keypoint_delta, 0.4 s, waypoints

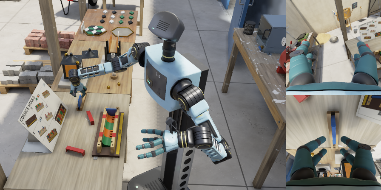R -417 1246 1586, 0 94 33, -100 -2 6, 36, tips 19 -26 131, 19 26 131, -19 26 131, -19 -26 131. L 25 789 713, -97 24 6, 14 33 93, 112, tips 19 66 131, 19 -66 131, -19 -66 131, -19 66 131. Base. Camera 1368, 2 62 79, 100 -3 0

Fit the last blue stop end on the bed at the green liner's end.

R495507501507498504498501502t500500500i500501500m500500500r500500500 L501500500499500500499500500 B500500500
